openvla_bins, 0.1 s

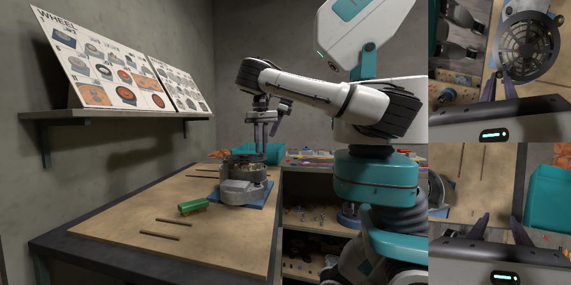R 323 -48 1115, -32 91 25, 37 -12 92, 60. L 202 33 864, 4 99 11, -100 4 0, 19. Base. Camera 1153, -3 -99 -11

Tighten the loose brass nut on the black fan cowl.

128 128 128 128 128 128 120 128 128 128 126 82 123 38 128 128 128
